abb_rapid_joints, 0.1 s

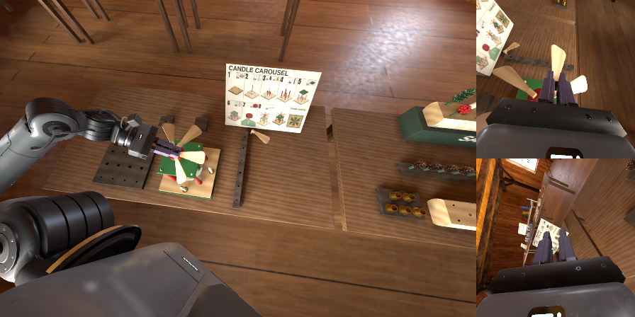R joints 108 93 -113 96 -18 35 -45, 560 -468 382, 73 62 -31, 12 -55 -82, 17. L joints 113 130 -108 141 -63 31 -132, 260 322 288, 36 -73 -58, -90 -44 0, 11. Torso joints 425. Base. Head 35 69. Camera 206 32 772, 30 21 -93, 57 -82 0
T_ROB_R: MoveAbsJ [108.3,93.1,-112.9,96.2,-18.3,34.5,-44.8], vmax, fine, tool0;
T_ROB_R: g_MoveTo 17.4;
T_ROB_L: MoveAbsJ [112.9,130.4,-108.5,140.8,-63.3,31.4,-132.3], vmax, fine, tool0;
T_ROB_L: g_MoveTo 11.4;
Set_torso [425.2];
Set_base [0.0,0.0,0.0];
Set_head [34.9,68.7];

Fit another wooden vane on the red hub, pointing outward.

T_ROB_R: MoveAbsJ [108.2,93.1,-113.0,96.2,-18.2,34.6,-44.8], vmax, fine, tool0;
T_ROB_L: MoveAbsJ [114.2,127.7,-111.7,137.8,-62.2,29.9,-133.4], vmax, fine, tool0;
T_ROB_L: g_MoveTo 0.0;
Set_torso [426.2];
